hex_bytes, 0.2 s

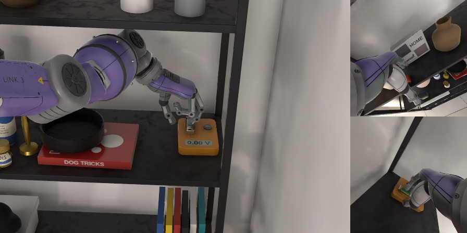R 37 661 1048, 12 99 2, 99 -12 1, 27, tips 15 26 125, 23 67 125, 6 67 125, -10 41 66. L -450 301 889, 0 100 0, -2 0 -100, 96, tips 15 12 123, 21 -106 124, 4 -106 125, -13 -107 122. Camera 707, 2 53 85, 100 -3 0

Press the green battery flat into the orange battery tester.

800800800800800800B89800800800800800800800800800800800800800800800800800800000800800800800800800800800800800800800
